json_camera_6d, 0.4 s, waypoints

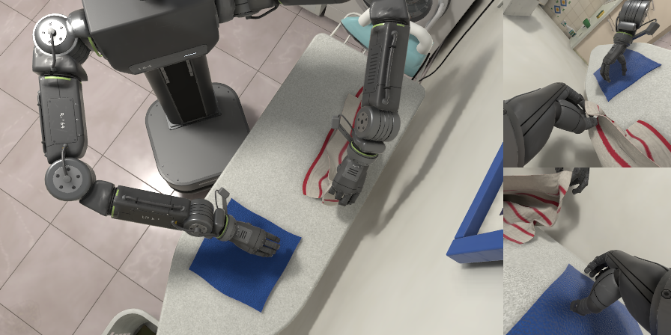R 36 181 1074, 43 27 86, 82 29 -49, 53, tips 13 6 104, 17 72 105, 4 72 105, -11 72 102, -23 74 92. L 200 45 977, -2 30 95, 41 -87 28, 0, tips 14 -32 105, 17 -45 103, 4 -37 97, -11 -65 102, -23 -67 92. Camera 2003, -1 -26 -96
{"right": {"position": [0.036, 0.181, 1.074], "rotation": [0.379, -0.920, 0.100, 0.822, 0.285, -0.493], "gripper": 0.053, "thumb": [0.013, 0.006, 0.104], "index": [0.017, 0.072, 0.105], "middle": [0.004, 0.072, 0.105], "ring": [-0.011, 0.072, 0.102], "little": [-0.023, 0.074, 0.092]}, "left": {"position": [0.200, 0.045, 0.977], "rotation": [-0.914, -0.392, 0.109, 0.406, -0.868, 0.285], "gripper": 0.000, "thumb": [0.014, -0.032, 0.105], "index": [0.017, -0.045, 0.103], "middle": [0.004, -0.037, 0.097], "ring": [-0.011, -0.065, 0.102], "little": [-0.023, -0.067, 0.092]}}

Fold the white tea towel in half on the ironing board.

{"right": {"position": [0.036, 0.181, 1.074], "rotation": [0.379, -0.920, 0.099, 0.822, 0.285, -0.493], "gripper": 0.053, "thumb": [0.012, 0.006, 0.105], "index": [0.017, 0.071, 0.106], "middle": [0.004, 0.071, 0.105], "ring": [-0.011, 0.072, 0.102], "little": [-0.023, 0.073, 0.092]}, "left": {"position": [0.214, 0.051, 0.961], "rotation": [-0.914, -0.390, 0.112, 0.406, -0.862, 0.305], "gripper": 0.000, "thumb": [0.015, -0.041, 0.102], "index": [0.017, -0.036, 0.099], "middle": [0.004, -0.037, 0.097], "ring": [-0.011, -0.065, 0.102], "little": [-0.023, -0.067, 0.092]}}
